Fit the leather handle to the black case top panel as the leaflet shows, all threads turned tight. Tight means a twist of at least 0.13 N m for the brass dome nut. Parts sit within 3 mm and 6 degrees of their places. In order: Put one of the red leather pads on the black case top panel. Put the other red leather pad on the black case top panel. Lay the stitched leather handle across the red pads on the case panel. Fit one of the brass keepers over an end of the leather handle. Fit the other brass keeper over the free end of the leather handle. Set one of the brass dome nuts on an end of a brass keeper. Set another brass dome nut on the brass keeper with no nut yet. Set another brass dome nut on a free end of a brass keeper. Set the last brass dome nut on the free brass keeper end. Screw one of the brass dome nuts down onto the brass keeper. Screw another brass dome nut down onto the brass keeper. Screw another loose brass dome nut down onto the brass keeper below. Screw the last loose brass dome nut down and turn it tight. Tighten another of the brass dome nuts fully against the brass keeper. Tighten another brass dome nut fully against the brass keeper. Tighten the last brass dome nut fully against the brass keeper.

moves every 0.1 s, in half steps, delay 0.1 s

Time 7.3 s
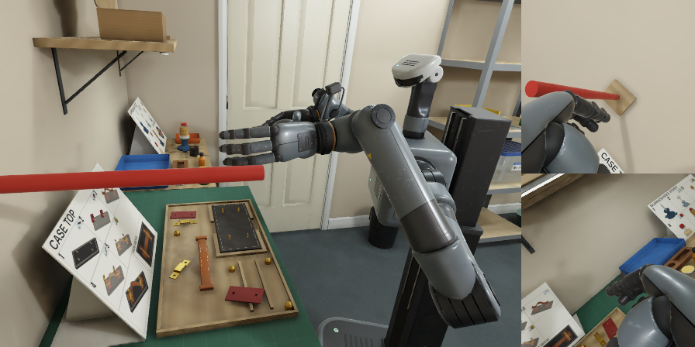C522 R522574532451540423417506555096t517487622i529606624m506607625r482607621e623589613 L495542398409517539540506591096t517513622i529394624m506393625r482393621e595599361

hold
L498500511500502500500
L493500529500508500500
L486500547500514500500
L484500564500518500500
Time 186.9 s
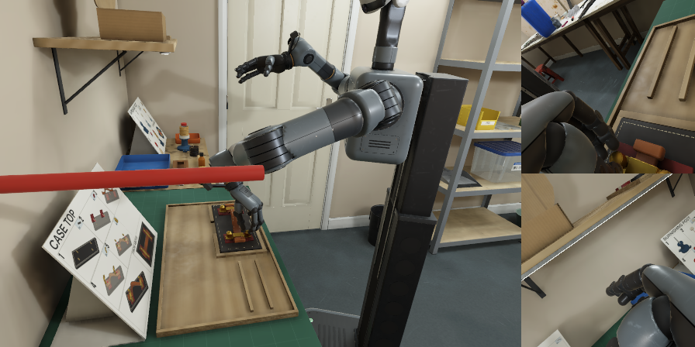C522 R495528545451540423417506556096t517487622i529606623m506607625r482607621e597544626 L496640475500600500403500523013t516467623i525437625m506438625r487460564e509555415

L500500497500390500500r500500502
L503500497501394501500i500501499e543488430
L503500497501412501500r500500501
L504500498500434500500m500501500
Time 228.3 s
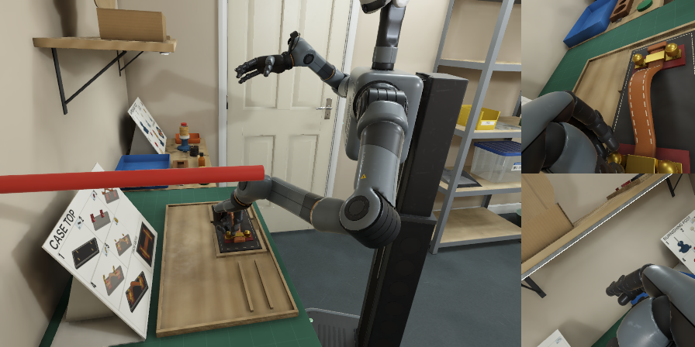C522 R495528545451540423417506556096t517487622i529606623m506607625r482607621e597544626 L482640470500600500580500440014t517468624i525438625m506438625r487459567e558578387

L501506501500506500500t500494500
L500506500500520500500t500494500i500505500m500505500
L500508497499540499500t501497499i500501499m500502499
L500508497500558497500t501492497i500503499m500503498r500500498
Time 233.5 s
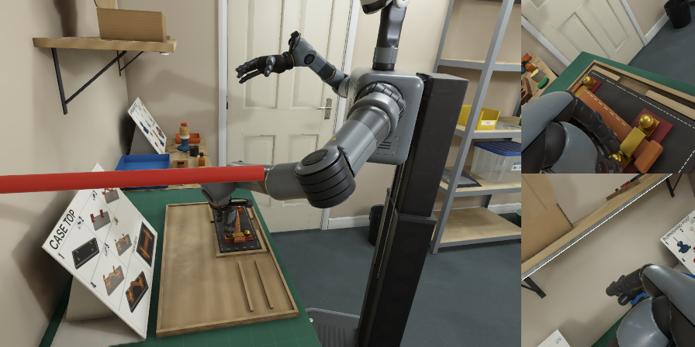C522 R495528545450540423417506556096t517487622i529606623m506607625r482607621e597544626 L481640471499600499474499403006t517463623i525441625m506441625r487460561e530559390

L497504500500610497500
L497502500501610499500
L499502501500612497500r500499499
L499502501499600499500e450502571
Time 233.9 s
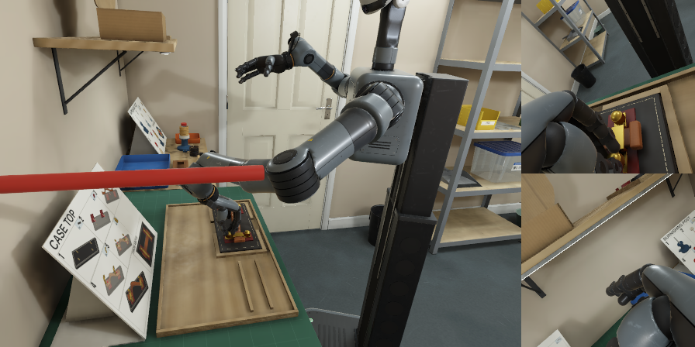C522 R495528545450540423417506556096t517487622i529606623m506607625r482607621e597544626 L481640471500600500411500454006t517463623i525441625m506441625r487459559e517563406

L499502501499580499500
L500502500500552500500
L500502500500524500500
hold
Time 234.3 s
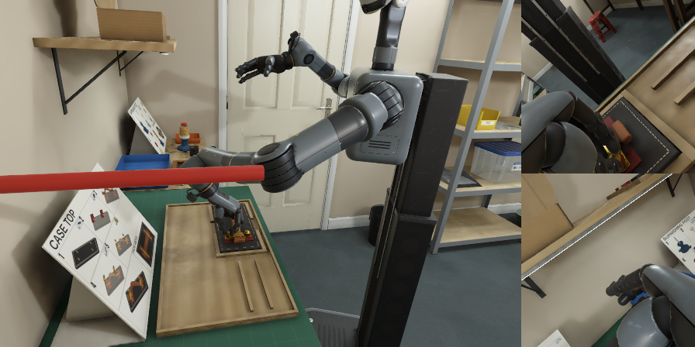C522 R495528545450540423417506556096t517487622i529606623m506607625r482607621e597544626 L481641471500600500400500494006t517463623i525441625m506441625r487459558e513563414

Lt500492497i500505498m500506497r500499500
hold
L500498500499498501500t500496499i500502500m500503499
L500494500499494501500t500499500i500500501m500500501r500501500
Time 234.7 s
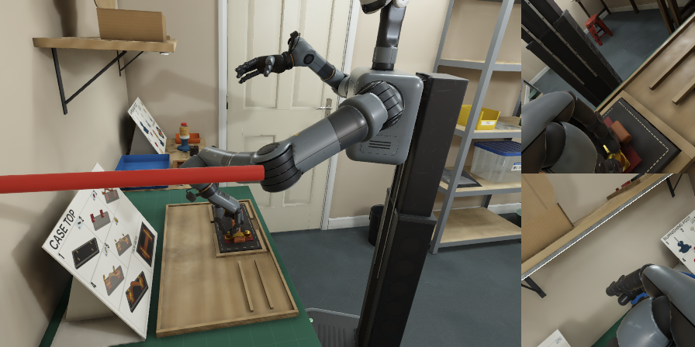C522 R495528545451540423417506556096t517487622i529606623m506607625r482607621e597544626 L481640471500600500400500494007t517464623i525441625m506441625r487458558e513563414

L499494499500478500500t500501500i500499500m500499500
L499498499500456500500t500502500i500498499m500498499
L501500499500430500500t500503500i500497499m500497499
L503502497500406500500t500503500m500497500e540490436
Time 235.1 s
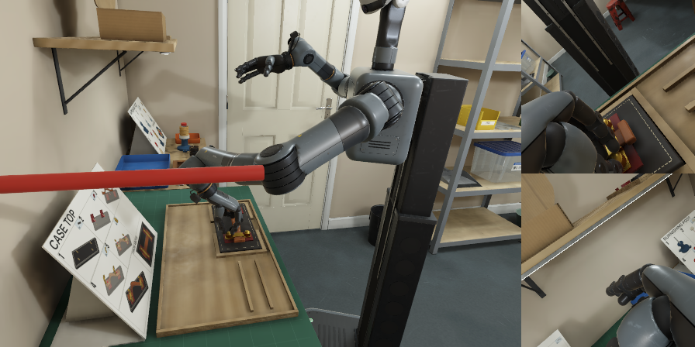C522 R495528545451540423417506556096t517487622i529606623m506607625r482607621e597544626 L481640471500600499408500462010t517465623i525439624m506439624r487459558e516563408

L503502497501392501500i500499500r500500502
L503500497500388503500t500502500m500500501r500501505
L504500498501390501500m500501500r500501506
L503500500501396501500r500500505
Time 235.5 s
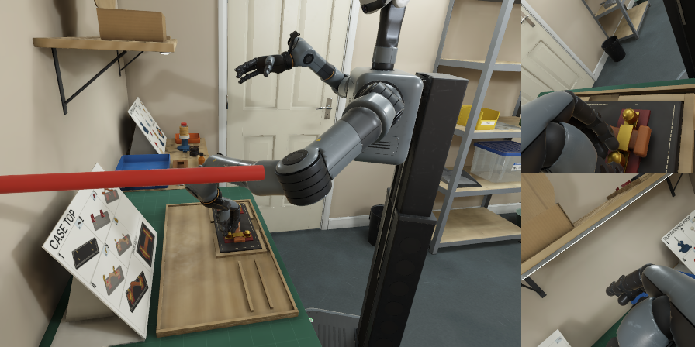C522 R495528545451540423417506556096t517487622i529606623m506607625r482607621e597544626 L481640470500600499466499406014t517468623i525438624m506438625r487460563e529560392

L501500499500402503500r500500503
L503500500500412503500r500500502
L504500501501420501500e560522474
L504502504501420501500
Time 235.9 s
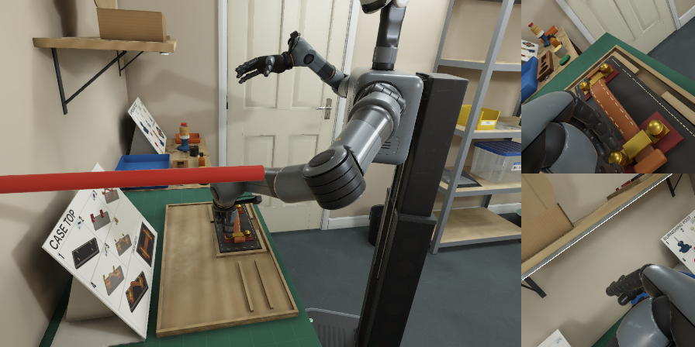C522 R495528545451540423417506556096t517487622i529606623m506607625r482607621e597544626 L482640470501600499533498405014t517468623i525438624m506438625r487460566e540559384

L504500504500420503500e576578500
L502498504502428504500
L501500501500438503500
L500500500499462501500
